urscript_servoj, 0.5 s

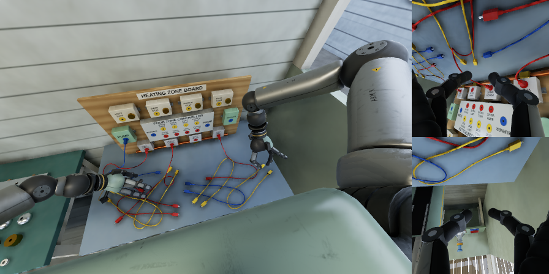R joints 105 43 -137 107 -79 26 -132, 329 -345 187, -57 -14 -81, 12 -99 8, 25, tips 0 -22 145, 23 102 129, 0 20 146, -23 100 131. L joints 48 78 -82 118 -32 -2 -24, 432 246 125, 27 -53 -81, 80 59 -12, 25, tips 0 22 145, 23 -102 130, 0 -21 146, -23 -103 129. Torso joints 856. Base. Camera 125 -17 774, 58 -15 -80, -24 -97 0
servoj([1.8350, 0.7473, -2.3942, 1.8644, -1.3720, 0.4462, -2.3108]) # right
rq_move(205) # right
set_thumb([0.000, -0.022, 0.145]) # right
set_index([0.023, 0.102, 0.129]) # right
set_middle([0.000, 0.020, 0.146]) # right
set_ring([-0.023, 0.100, 0.131]) # right
servoj([0.8341, 1.3533, -1.4277, 2.0509, -0.5607, -0.0392, -0.4225]) # left
rq_move(204) # left
set_thumb([0.000, 0.022, 0.145]) # left
set_index([0.023, -0.102, 0.130]) # left
set_middle([0.000, -0.021, 0.146]) # left
set_ring([-0.023, -0.103, 0.129]) # left
set_torso([0.856])
set_base([0.000, 0.000, 0.0000])

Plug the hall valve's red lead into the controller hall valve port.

servoj([1.8372, 0.7492, -2.3939, 1.8672, -1.3732, 0.4459, -2.3103]) # right
set_thumb([0.000, -0.023, 0.144]) # right
set_middle([0.000, 0.021, 0.146]) # right
set_ring([-0.023, 0.104, 0.128]) # right
servoj([1.0883, 1.1059, -1.5671, 1.6470, -1.0644, 0.3732, -1.3293]) # left
rq_move(203) # left
set_middle([0.000, -0.021, 0.147]) # left
set_ring([-0.023, -0.102, 0.129]) # left
set_base([0.000, 0.000, 0.0003])
